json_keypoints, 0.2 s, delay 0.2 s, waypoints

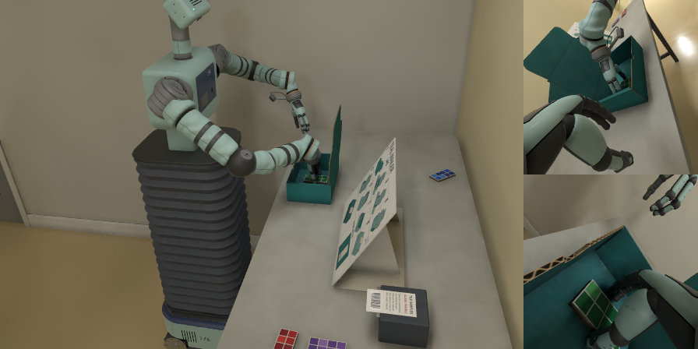R 464 28 15, 14 1 -99, 2 100 1, 60, tips 12 3 105, 18 79 105, 3 74 105. L 376 223 127, 10 4 -99, -60 80 -3, 45, tips 12 -10 104, 18 -68 105, 3 -68 106. Base. Camera 687 -1520 922, -24 84 -49, 97 23 -7
{"right": {"points": [446.9, 26.7, 133.8, 463.0, -12.3, 14.6, 464.2, 67.9, 15.5], "thumb": [11.7, 3.4, 104.5], "index": [18.0, 78.7, 105.2], "middle": [3.1, 73.8, 105.3]}, "left": {"points": [364.3, 218.5, 246.1, 356.3, 249.0, 125.8, 395.5, 197.3, 127.6], "thumb": [12.4, -10.5, 104.3], "index": [18.0, -68.0, 105.1], "middle": [3.1, -68.1, 105.5]}, "base": [0.0, 0.0, 0.000]}

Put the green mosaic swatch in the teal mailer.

{"right": {"points": [448.0, 24.8, 139.9, 463.4, -10.9, 20.6, 464.8, 62.6, 21.4], "thumb": [13.1, 8.5, 104.6], "index": [17.8, 71.8, 105.1], "middle": [3.2, 71.8, 104.8]}, "left": {"points": [364.2, 216.9, 246.1, 356.6, 247.9, 125.9, 395.4, 195.7, 127.6], "thumb": [12.5, -10.3, 104.3], "index": [17.9, -68.2, 105.1], "middle": [3.1, -67.7, 105.5]}, "base": [0.0, -0.2, 0.000]}
